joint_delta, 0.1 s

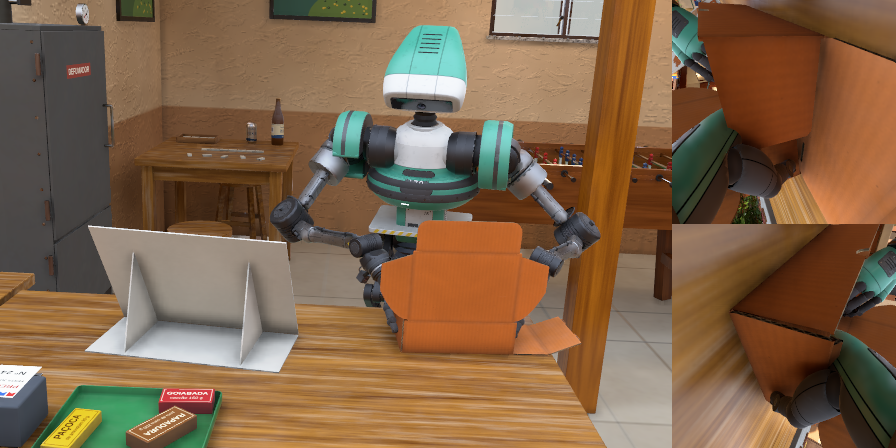R joints 52 24 -61 92 51 -45 -75, 570 52 810, 76 11 -64, -29 94 -18, 14, tips 14 33 123, 20 60 124, 4 63 124, -13 59 122, -27 61 109. L joints 2 49 -4 111 65 -42 -89, 527 285 802, 74 18 -65, -16 98 9, 0, tips 15 -42 122, 20 -55 124, 4 -52 123, -13 -52 122, -28 -54 109. Torso joints 221. Base. Camera 2089 284 1461, -93 -24 -26, -26 96 4

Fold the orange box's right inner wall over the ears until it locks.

R489511513508522528494486t505530486i500484494m501493498r500500500l500500500 L503498493493504499494500t503472485i500521490m500506497r500500500l500499500 T499 B500500500
